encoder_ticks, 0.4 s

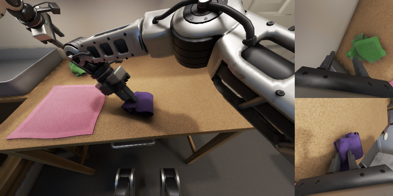R joints 108 -24 -113 58 -61 111 88, 369 61 144, -13 -58 -81, -19 -78 59, 22. L joints 103 55 -88 71 77 -66 -56, 642 409 266, 66 7 -75, -71 -25 -66, 55. Torso joints 222. Base. Head 0 47. Camera 120 0 424, 68 0 -73, 0 -100 0
3271,1777,768,2707,1350,3315,3048,22,3223,2675,1046,2856,2926,1300,1411,55,222,0,0,2048,2048,2583

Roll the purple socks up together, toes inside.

3312,1813,844,2729,1343,3308,3059,35,3224,2674,1046,2856,2926,1299,1411,55,221,0,0,2048,2048,2583
